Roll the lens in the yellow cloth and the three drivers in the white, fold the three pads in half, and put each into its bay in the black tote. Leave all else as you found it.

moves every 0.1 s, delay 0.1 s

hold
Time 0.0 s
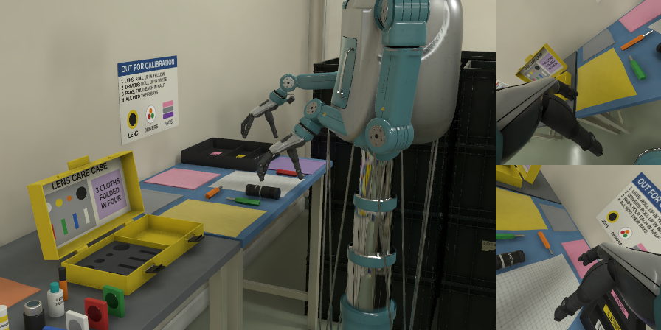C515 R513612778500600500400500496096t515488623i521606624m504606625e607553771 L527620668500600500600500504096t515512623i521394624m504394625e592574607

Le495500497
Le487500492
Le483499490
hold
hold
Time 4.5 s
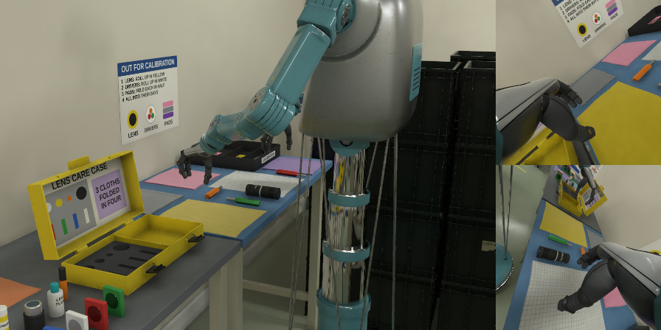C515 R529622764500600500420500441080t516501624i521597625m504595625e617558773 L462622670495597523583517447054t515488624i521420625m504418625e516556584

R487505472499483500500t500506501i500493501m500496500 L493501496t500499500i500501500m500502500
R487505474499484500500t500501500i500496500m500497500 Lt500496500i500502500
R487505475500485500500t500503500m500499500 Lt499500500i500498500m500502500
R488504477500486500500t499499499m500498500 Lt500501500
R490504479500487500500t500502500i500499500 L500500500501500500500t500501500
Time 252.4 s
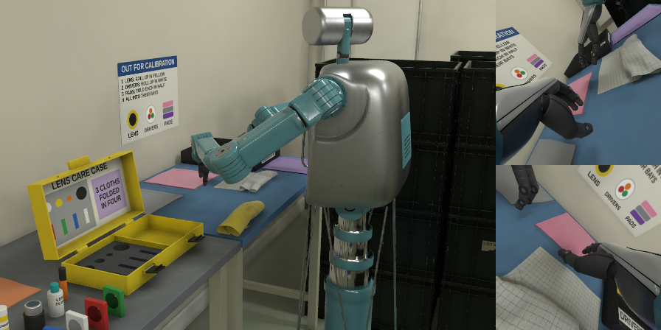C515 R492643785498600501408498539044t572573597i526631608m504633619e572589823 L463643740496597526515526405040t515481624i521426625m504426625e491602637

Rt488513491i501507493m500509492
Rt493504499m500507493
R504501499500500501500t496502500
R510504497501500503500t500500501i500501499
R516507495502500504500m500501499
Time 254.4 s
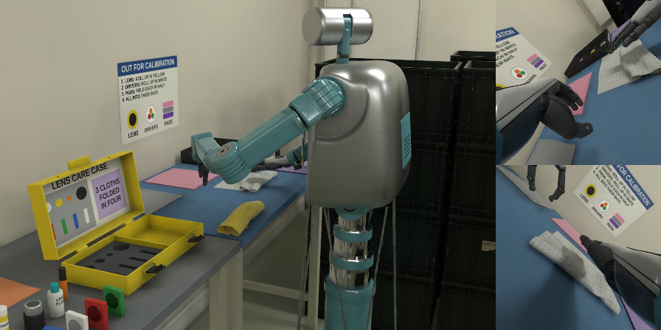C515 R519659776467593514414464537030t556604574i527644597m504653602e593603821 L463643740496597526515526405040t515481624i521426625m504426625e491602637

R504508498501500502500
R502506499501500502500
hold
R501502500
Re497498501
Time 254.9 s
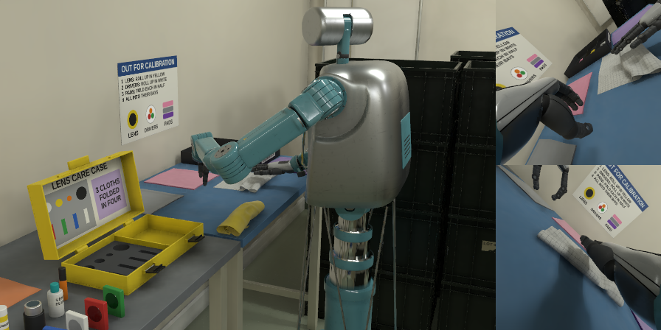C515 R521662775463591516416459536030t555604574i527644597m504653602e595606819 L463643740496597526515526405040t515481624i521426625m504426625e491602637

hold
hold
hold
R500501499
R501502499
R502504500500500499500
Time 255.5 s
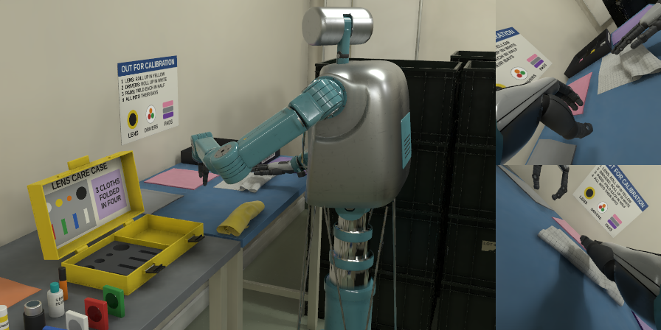C515 R521663775463591516416459536030t555604574i527644597m504653602e594605819 L463643740496597526515526405040t515481624i521426625m504426625e491602637

R502505500499500498500
R502505500499500498500
R502505500499500498500
R502505500
R502504500500500499500
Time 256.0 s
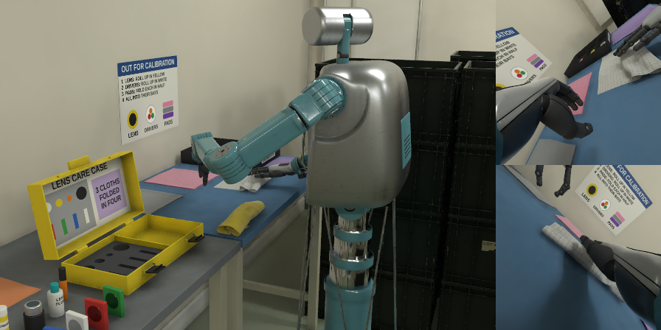C515 R522665774465593515415462536030t555604574i527644597m504653602e594605819 L463643740496597526515526405040t515481624i521426625m504426625e491602637

R502503500500500499500
R501503500499500499500
hold
hold
hold
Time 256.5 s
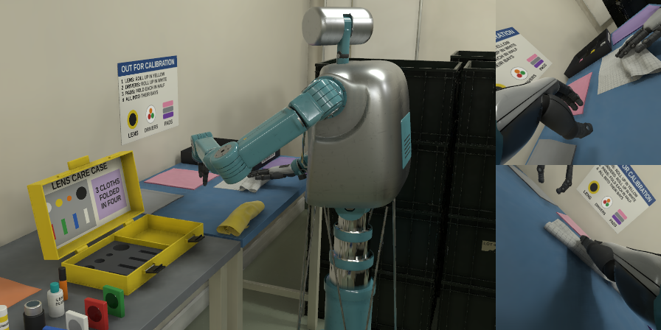C515 R523667774467593514414464537030t555604574i527644596m504653602e594606819 L463643740496597526515526405040t515481624i521426625m504426625e491602637

R499500500
R498500501i500499501
R496500502
R495501502
R495501502
R494500502
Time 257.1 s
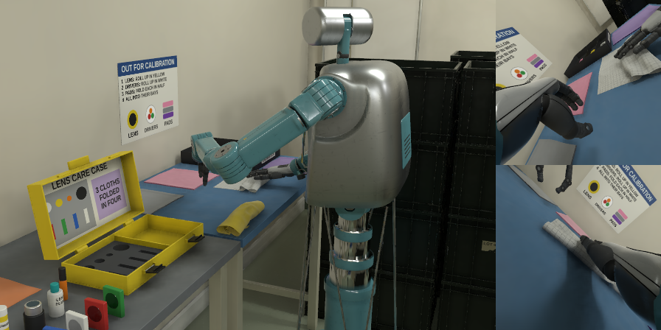C515 R522667775467593514414464537030t555604574i527643597m504653602e594606819 L463643740496597526515526405040t515481624i521426625m504426625e491602637

R494500503
R493500503
R493500503
R493500503
R494501503
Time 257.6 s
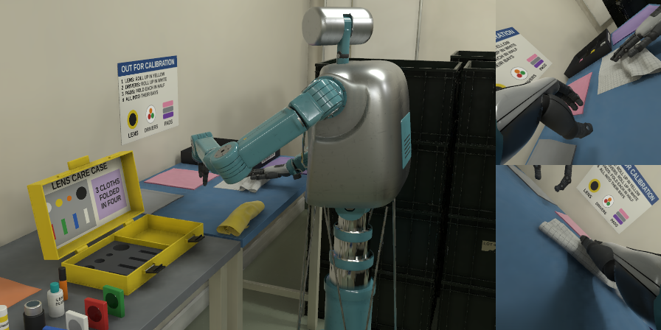C515 R518667776467593514414464537030t555604574i527643597m504653602e592605819 L463643740496597526515526405040t515481624i521426625m504426625e491602637

R494501503
R494501502
R495500502
R495500502
R496500502
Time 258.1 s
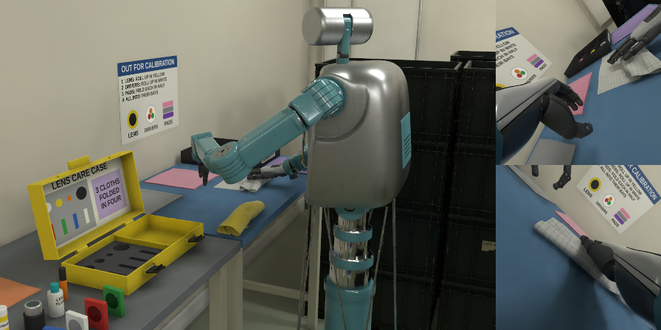C515 R515667778467593514414464537030t555604574i527643597m504653602e591605819 L463643740496597526515526405040t515481624i521426625m504426625e491602637

R497500501
R497500501
hold
hold
hold
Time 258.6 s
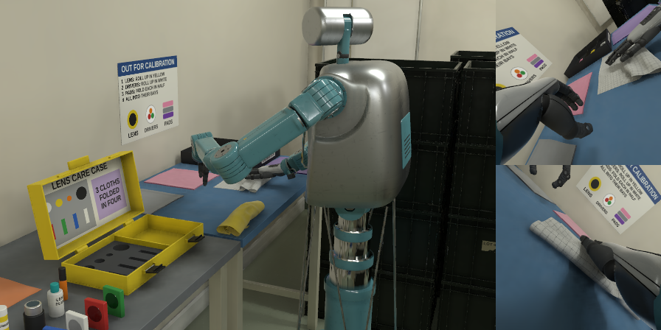C515 R513667779467593514414464537030t555604574i527643597m504653602e590605819 L463643740496597526515526405040t515481624i521426625m504426625e491602637

R503499499e498498501
R505499498
R506499497501500500500
R507499497501500501500
R508498497
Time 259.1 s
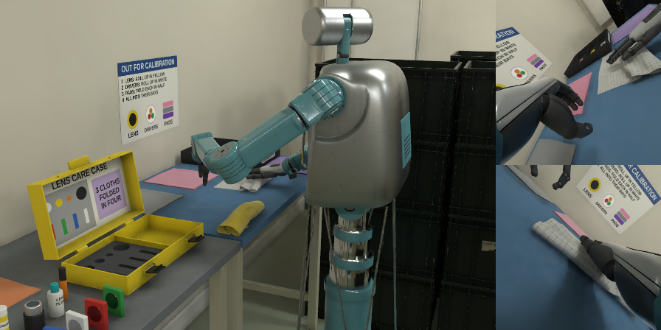C515 R515667778467593514414464537030t555604574i527643597m504653602e590605819 L463643740496597526515526405040t515481624i521426625m504426625e491602637

R508499497
R508500497500500501500
R508500497
R508500497501500501500
R507501497
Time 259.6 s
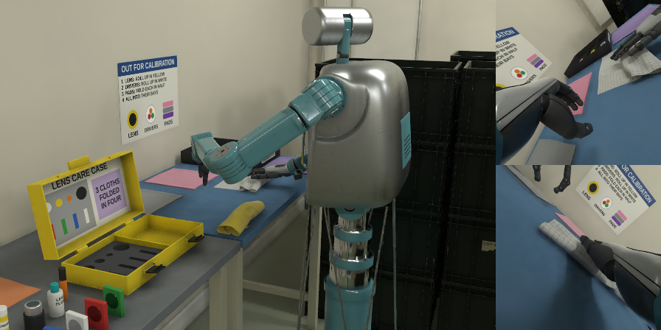C515 R519666776465593515415462536030t555604574i527643597m504653602e593605819 L463643740496597526515526405040t515481624i521426625m504426625e491602637

R506501497
R505501498
R503502499
R501503499
R501503499
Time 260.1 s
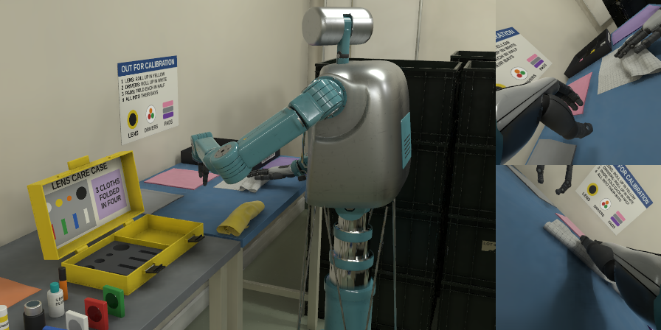C515 R522667775464592515415461536030t555604574i527643597m504653602e595606818 L463643740496597526515526405040t515481624i521426625m504426625e491602637

R501503500
R501504500500500500500
hold
hold
R500502500
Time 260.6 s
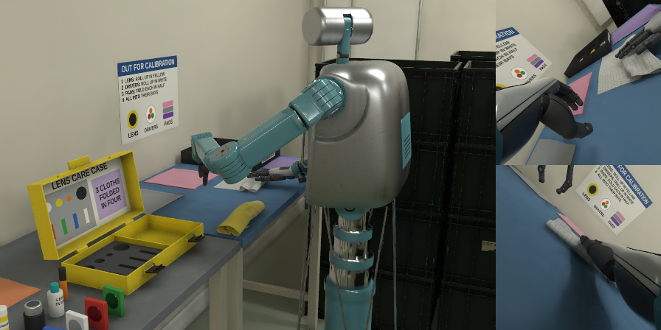C515 R522668775464592516415460536031t555604574i527645595m504654602e595607818 L463643740496597526515526405040t515481624i521426625m504426625e491602637

Ri499497503
Ri499497504
Ri499496504m500499501
hold
Ri500496505
R501502500
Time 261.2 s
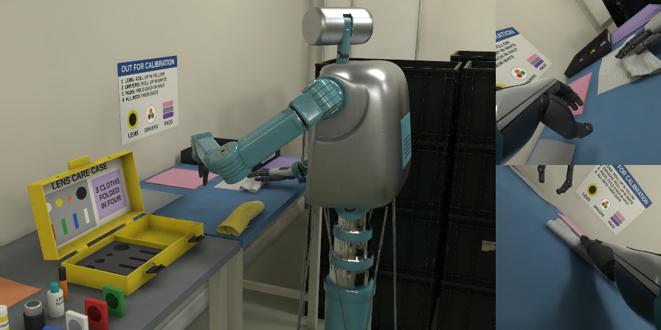C515 R522668775463592516416460536030t555604574i526644595m504653602e595607818 L463643740496597526515526405040t515481624i521426625m504426625e491602637

Ri500496505
hold
Ri500496504
Ri500496505
Ri500495505
R499502501i500494506
R498502501i500495505
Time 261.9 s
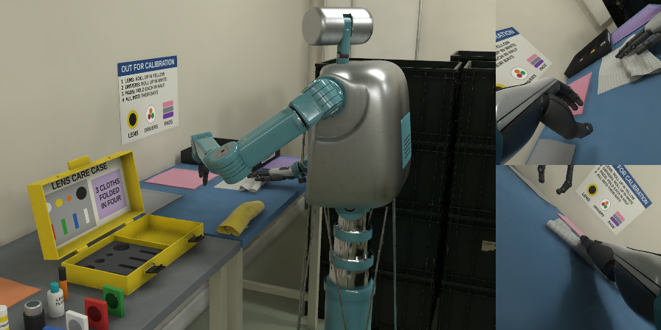C515 R522668775463592516416460536030t555604574i527645596m504653602e595607818 L463643740496597526515526405040t515481624i521426625m504426625e491602637

R497503502i500495506
R496503502i500495506
R495503502
R494503503
R494503503
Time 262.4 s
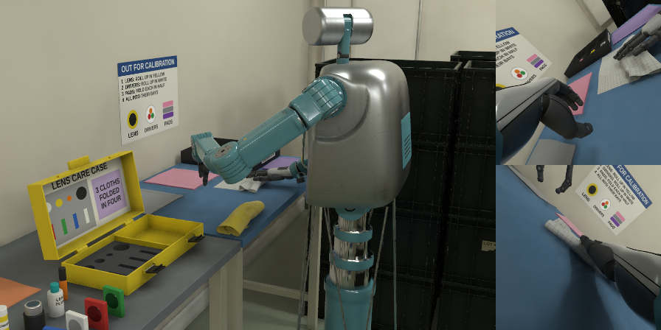C515 R520668775463591516416460536030t555604574i527643597m504653602e594607818 L464643740496597526515526405040t515481624i521426625m504426625e491602637

R494502503e493497501
R493503503
R493503503
R494503503i501497503
R494503503t499500501i501498502
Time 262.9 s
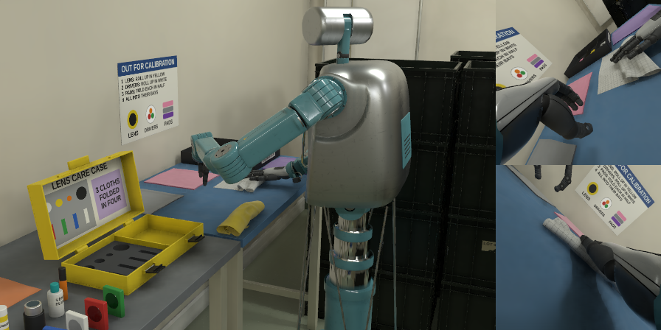C515 R517669777463592515416460536029t555604574i526642599m504653602e592606818 L463643740496597526515526405040t515481624i521426625m504426625e491602637

R494503503i501499501
R494503503t500500501i500499500
R495503503i500500499
R496503502t501499502i500501499
R496503502
